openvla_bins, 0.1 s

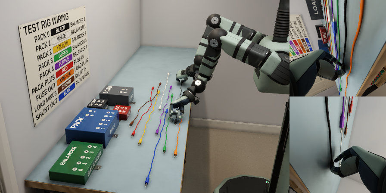R 237 -101 1899, 11 37 92, -99 -8 15, 6, tips 13 27 104, 13 53 104, 5 36 61, -8 34 54. L 147 110 1415, -12 93 -35, 99 7 -15, 4, tips 13 -28 104, 14 -52 104, 5 -37 61, -8 -34 54. Base. Camera 678, 1 -92 -40

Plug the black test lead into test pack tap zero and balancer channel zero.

128 129 129 128 128 128 17 128 127 128 128 127 128 128 128 128 128 128 128 128 129 129 128 128 128 11 128 126 128 128 129 128 128 128 128 128 128 128 128 128 128
